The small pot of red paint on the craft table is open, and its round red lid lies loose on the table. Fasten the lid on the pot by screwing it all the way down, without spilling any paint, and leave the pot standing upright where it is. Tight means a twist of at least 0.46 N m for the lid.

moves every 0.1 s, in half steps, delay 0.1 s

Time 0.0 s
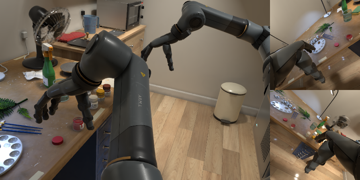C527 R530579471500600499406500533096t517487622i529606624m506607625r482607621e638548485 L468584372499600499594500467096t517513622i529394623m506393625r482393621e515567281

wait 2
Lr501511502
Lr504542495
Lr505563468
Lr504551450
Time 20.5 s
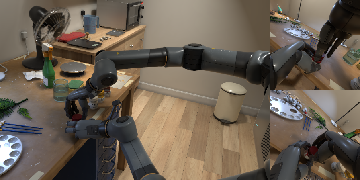C527 R457627441500600500405500532032t516522624i526571625m506570625r486566621e563566465 L458637439455550574587507548035t517476623i526425625m506425624r486457556e535610334

R498498498500584500500t504523493i499484496m500494498
R498498498500588500500t504525492i499482495m500493498
R500498498502588500500t505528490i498480494m500492497
R500498498502586500500
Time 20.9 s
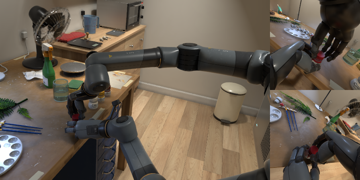C527 R457628440500600499438501578030t516525623i526571625m506571624r486566621e555564455 L458637439455550574587507548035t517476623i526425625m506425624r486457556e535610334

R498498498502570500500t505527491
R500496498502550500500
R500496500500540500500
R498496500500538500500t505525492i498481495m500492498
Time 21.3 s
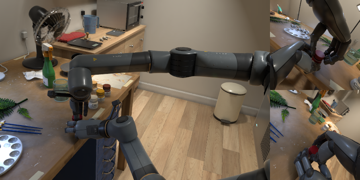C527 R457628440500600500486500599029t516525623i526571625m506571624r486566621e547564438 L458636439455550574587507548035t516476623i526425625m506425624r486457556e535610334

R500498498500532500500t505518495i499485496m500494498
R503498496500516498500t505519494
Rt505523493i499482495m500493498
R502498500502500500500t504526491i498480494m500492497
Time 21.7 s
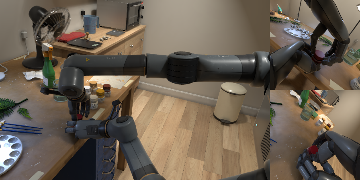C527 R457628440500600500508500600030t517525623i526571625m506571624r486566621e543562421 L458636439455550574587507548035t516476623i526425625m506425624r486457556e535610334

R500498500t504527491
Rt504524493i498481495m500493498
Rt504524492i498481494
Rt502514497i499489498m500496499 Lt505469489i499516496
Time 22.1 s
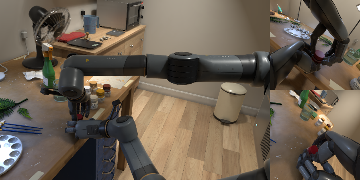C527 R457628440500600501508499600029t517525623i526571625m506571624r486566621e543562421 L458636439455550574587507548035t516476623i526425625m506425624r486457556e535611334

Rt500503500i500498500m500499500
R500496500498498500500t500499500i500501500m500501500r500501500
R500498500498492500500t500499500i500501500m500502500r500502500
R498498502500480500500t500499499i500502499m500502499r500503500
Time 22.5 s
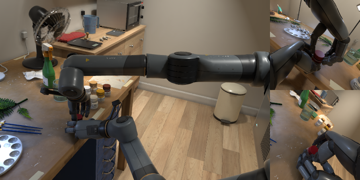C527 R457628440500600500507500600033t517523624i526573625m506572625r486566621e544562422 L458637439455550574587507548035t517476623i526425624m506425624r486457556e535611334

R498498502500462500500t500498500i500502500m500502500r500503500
R502500502500446500500t500495500i500503500m500504500r499507500
R504502503500434500500i500502500m500504500
R504502501498424500500t500497500m500502500r500505500
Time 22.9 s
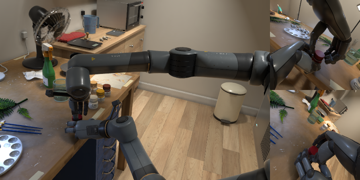C527 R457627440500600501480499598038t517521623i526575625m506575624r485571621e547563440 L458637439455550574587507548035t518476623i526425624m506425624r486457556e535610334

R502500500498416498500m500499500
R502500500498412498500i500499500 L500500500
R500500500498412500500
R500500502498412500500 Lt502469489
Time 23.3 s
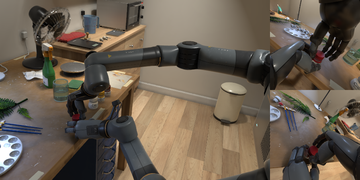C527 R458628440501600501427500568042t517518623i526576625m506576624r485575621e557563458 L458637439455550574587507548035t518476623i526425624m506425624r486457556e535610334

R500500502498428500500
R500498502498464502500
hold
R498500500
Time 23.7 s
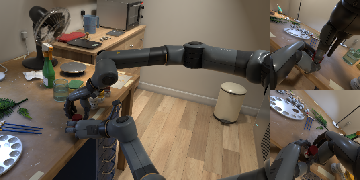C527 R458627441500600500403500525041t517518623i526575625m506576624r485575621e564565466 L458637439455550574587507548035t517476623i526425624m506425624r486457556e535610334

hold
Rt500505500i499494499m500496500r500495500
R498502500t500510500i499489499m500490500r501490500
Rt500511500i499488500m500489500r501489500
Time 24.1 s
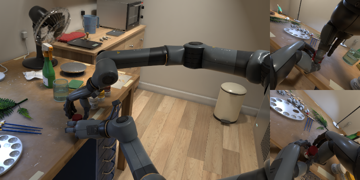C527 R458627441500600500403500525039t517519623i526574625m506575624r485574621e564565466 L458637439455550574587507548035t517476623i526425624m506425624r486457556e535610334

R498500500t500499500i500501500m500495500r500496500
R498500500500502500500t501510498i500495498m500501499
Rt503523494i499489497m500498498
R500500498500504500500t502524494i499488497
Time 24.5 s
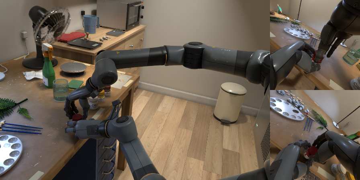C527 R457627441500600500403500526032t516521624i526571625m506569625r486566621e564565466 L458637439455550574587507548034t517476623i526425624m506425624r486457556e535610334

R500500498500508500500t503523494i499486497m500494498r500498500
R500504500500518500500i499485496m500493498r500497500
R500508500500530500500
R500512500500540500500t504523493i499484496m500492498e484504480
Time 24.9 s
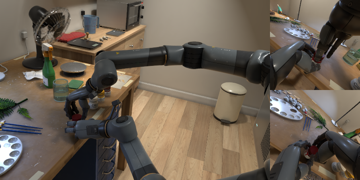C527 R457628441500600500406500533030t516524623i526570625m506570624r486565621e563564465 L458637439455550574587507548034t517476623i526425624m506425624r486457556e535610334

R500510500500546498500t505527492i499483496
R500510500500546498500t506530490i498481495m500491497
R500510500502546498500t507531489i498481494m500490497
R502510502502546498500t509531489 L500500500500500500500t504470490m500517494
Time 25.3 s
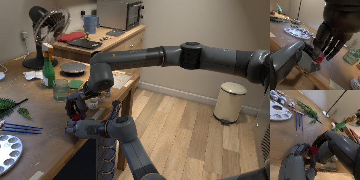C527 R457628440499600499420500560029t513524623i526570625m506570624r486564621e559564460 L458637439455550574588507548034t517476623i526425624m506424625r486457556e535610334

R502510502500546500500
R502510500500546500500 L498502500
R502512500500546498500
R502512498498542498500t512530489m500489496
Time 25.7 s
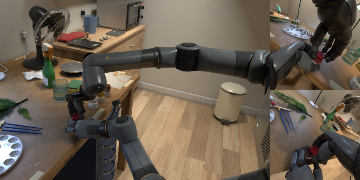C527 R457628440499600500445499583029t511525623i526570625m506571625r486564621e554563453 L458636439456550575588507547034t515475623i526425624m506425624r486457556e535610334

R502512498498530498500t514530490
R502512500500522498500
R500510500500518498500
R500510498500518498500t516530490i498480494 Lt507471490
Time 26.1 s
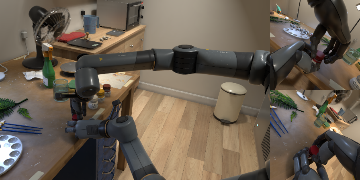C527 R457628440499600500464499593028t510526622i526570625m506570624r486564621e550564446 L458636439456550575588507547033t515475623i526425624m506425624r486457556e534610334

R500510498498518498500
R500512498498518500500
R500512498500518500500t517530490
R500510498500518498500
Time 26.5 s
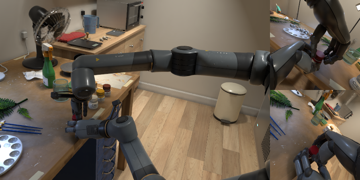C527 R457629440499600500475500597028t511526622i526570625m506570624r486564621e548564442 L458636439457550575588507546033t515474623i526424625m506425624r486457556e534610334

R498502500500498500500t518530489i498479494 L498502500500500500500t508472491i499517496
hold
hold
hold
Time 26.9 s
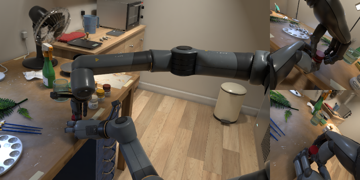C527 R457628440499600501475499597029t514525623i526571625m506569624r486564621e548563442 L458636439458550576589507545033t516474623i526424625m506425624r486457556e534611333

hold
R498504502500492498500t511524493i498483496m500493498 L501502504500494500500
R500502502500478498500t504508499i499494499m500498500 L501500504500488500500
R500502502498474500500t500499500i500501500m500501500r500501500 L503500505500480500500
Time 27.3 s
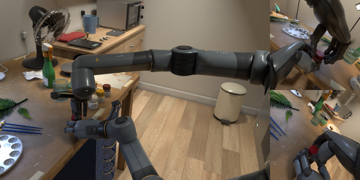C527 R457628440499600501472499596029t514525623i526571625m506569624r486564621e549563443 L458636439457550575589507546033t516474623i526423625m506425624r486457556e534611333

R500500502498474500500t500499500i500501500m500501500r500502500 L503500507500472500500
R500494500500474500500t501499500i500502500m500502500r500503500 L505498507500466500500
R500488500500474500500t501498500i500502500m500502500r500503500 L507498506500466500500e514476560
R500482502500474500500t501494500i500505500m500506500r499507500 L505498505500470500500e505470552
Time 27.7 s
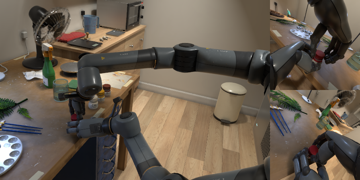C527 R457628440499600501452499588033t513523623i526574625m506571624r486566621e552563450 L458636439444550566579507561033t519475623i526424624m506427624r486457556e538609342

R500476502500478500500t502488500i501509500m500511500r499511500 L504498503500476500500
R500484500500488500500t502491500i501506499m500508500r499512500 L502498502500486500500e503482525
Rt502495500r499509500
R500500498
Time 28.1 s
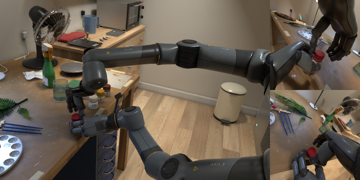C527 R457624441499600501439499579052t515513623i527581625m506581624r485577621e555561455 L459636440434550556567507574033t520475623i526424624m506427624r486457556e539604351

Lt502471490m500514495
hold
L502498500
R500490500 Lt501485497i499509499m500507498
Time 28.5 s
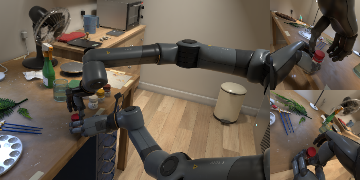C527 R457624441499600501439499579053t516512623i527581624m506581624r484581621e555561455 L458636440434550555567507574033t519475623i526424624m506427624r486457556e539604351

R500474500 L500502500t501500500i500500501m500501500
R511456506500498500500 Lt501501500i500499500m500499500
R531444519500494500500 L500500500t500501500i500498500m500498500
R550438533498492500500 Lt500501500i500498500m500498500e493494496
